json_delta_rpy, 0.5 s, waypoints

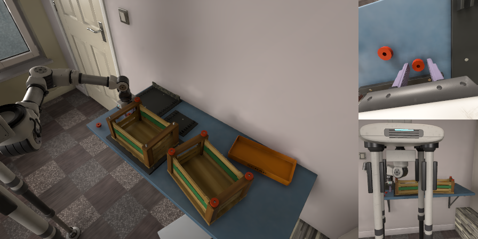R 746 100 10, 0 0 -100, 100 0 0, 46. Base. Camera 243 -721 873, 54 46 -70, 65 -76 1

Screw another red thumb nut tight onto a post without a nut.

{"arm": {"position": {"x": 0.1, "y": 0.4, "z": -0.5}, "rotation": {"roll": 0.0, "pitch": -0.1, "yaw": 0.0}, "grip": 0.05}}
